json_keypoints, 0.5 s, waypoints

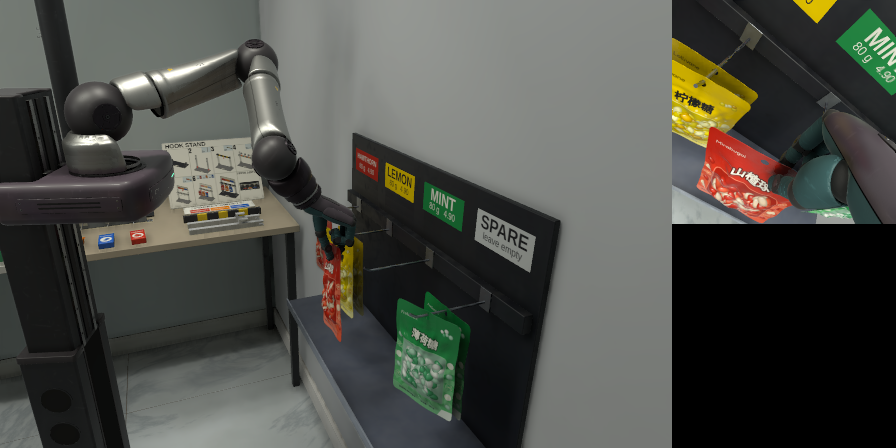R 497 -77 1122, 0 0 -100, 96 28 0, 0, tips 16 41 125, 16 56 126, 6 43 70, -9 40 62, -21 40 57. Camera 438 -948 1522, 7 93 -36, 100 -8 0
{"arm": {"points": [496.7, -76.7, 1242.5, 487.5, -79.6, 1122.5, 506.7, -74.0, 1122.5], "thumb": [16.2, 40.6, 125.2], "index": [15.9, 56.4, 126.1], "middle": [6.3, 43.3, 70.2], "ring": [-9.5, 40.4, 62.2], "little": [-20.9, 40.0, 56.6]}}

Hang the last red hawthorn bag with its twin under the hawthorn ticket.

{"arm": {"points": [454.8, 62.6, 1242.8, 445.2, 59.8, 1122.8, 464.3, 65.5, 1122.8], "thumb": [15.3, 45.4, 123.8], "index": [16.6, 50.8, 124.5], "middle": [6.2, 43.2, 70.4], "ring": [-9.6, 40.5, 62.3], "little": [-21.1, 39.9, 57.1]}}
